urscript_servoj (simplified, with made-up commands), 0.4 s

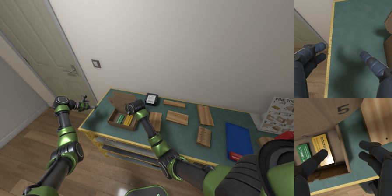R joints -25 21 96 7 -74 143, 630 4 144, 27 -19 -95, -56 -83 0, 59, tips 0 -38 145, 12 38 146, -12 38 146. L joints 23 38 65 49 -100 30, 764 361 170, 70 -17 -69, -43 -88 -21, 65, tips 0 42 145, 12 -41 146, -12 -41 147. Torso joints 682. Base. Camera 115 -10 840, 70 -11 -71, -15 -99 0
right: servoj([-0.4334, 0.3667, 1.6688, 0.1175, -1.2842, 2.4916])
right: rq_move(135)
right: set_thumb([0.000, -0.038, 0.145])
right: set_index([0.012, 0.038, 0.146])
right: set_middle([-0.012, 0.038, 0.146])
left: servoj([0.4080, 0.6674, 1.1263, 0.8588, -1.7517, 0.5171])
left: rq_move(123)
left: set_thumb([0.000, 0.042, 0.145])
left: set_index([0.012, -0.041, 0.146])
left: set_middle([-0.012, -0.041, 0.147])
set_torso([0.682])
set_base([0.000, 0.000, 0.0000])

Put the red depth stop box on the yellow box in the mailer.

right: servoj([-0.2365, 0.2017, 1.9831, 0.0759, -1.4560, 2.5864])
right: rq_move(134)
right: set_thumb([0.000, -0.039, 0.145])
right: set_index([0.012, 0.037, 0.146])
left: servoj([0.4084, 0.6686, 1.1233, 0.8583, -1.7505, 0.5161])
left: rq_move(122)
